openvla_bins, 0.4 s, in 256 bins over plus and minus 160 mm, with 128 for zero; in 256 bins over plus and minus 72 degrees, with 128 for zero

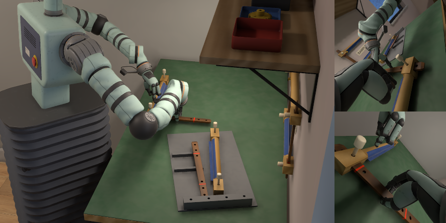R 42 23 1974, 0 85 53, 18 -52 83, 17, tips 12 24 104, 20 54 105, 6 54 105. L -52 -50 2027, 17 93 33, -59 -18 79, 0, tips 18 -37 68, 14 -40 105, 5 -37 63. Base. Camera 1084, -1 -85 -53

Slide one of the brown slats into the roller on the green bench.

125 128 128 128 128 128 6 128 128 128 128 128 128 128 128 128 128 120 123 128 128 128 0 128 128 128 128 128 128 128 128 128 128 128 128
